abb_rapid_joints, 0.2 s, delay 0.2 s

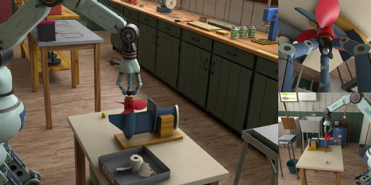R joints 19 33 82 3 58 -37, 531 -187 255, 1 0 -100, 96 27 1, 27, tips 0 -20 146, 19 12 147, -19 11 146. Torso joints 283. Base. Camera 217 -1551 796, 24 90 -36, 97 -24 3
MoveAbsJ [19.3,32.5,81.9,3.1,58.1,-36.6], vmax, fine, tool0;
g_MoveTo 27.3;
Set_thumb [0.0,-20.4,146.4];
Set_index [19.3,11.7,147.0];
Set_middle [-19.0,11.2,146.4];
Set_torso [283.2];
Set_base [0.0,0.0,0.0];

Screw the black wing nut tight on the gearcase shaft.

MoveAbsJ [19.3,32.5,81.9,3.1,57.9,-36.8], vmax, fine, tool0;
g_MoveTo 53.1;
Set_thumb [0.0,-34.4,146.6];
Set_index [29.8,17.5,146.5];
Set_middle [-29.8,17.2,146.5];
Set_base [0.1,-0.1,0.0];
